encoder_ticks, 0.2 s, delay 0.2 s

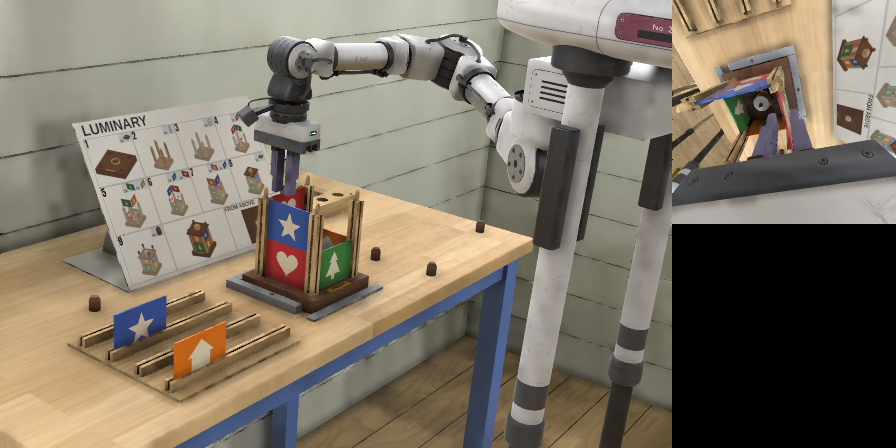R joints 31 105 -81 114 -73 91 -12, 626 208 1018, 0 1 -100, 99 12 0, 18. Torso joints 644. Base. Camera -516 1288 1509, 64 -69 -33, -71 -70 7
2400,3237,1123,3343,1215,3086,1906,18,644,0,0,2048

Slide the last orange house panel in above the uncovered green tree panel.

2368,3288,1180,3302,1281,3129,1920,30,644,0,0,2048
